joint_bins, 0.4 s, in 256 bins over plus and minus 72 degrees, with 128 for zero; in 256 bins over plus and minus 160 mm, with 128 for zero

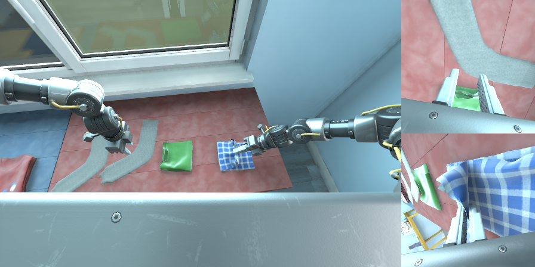R joints 62 44 -118 93 -13 14 -50, 411 -170 833, -3 73 -69, 3 -69 -73, 6. L joints 87 44 -122 120 -60 -19 72, 390 301 923, 0 0 -100, 100 0 0, 32. Torso joints 873. Base. Head 0 61. Camera 115 -1 1550, 48 0 -88, 0 -100 0

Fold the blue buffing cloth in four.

124 131 124 114 134 144 122 14 128 128 128 128 128 128 128 73 129 128 128 128 128 128
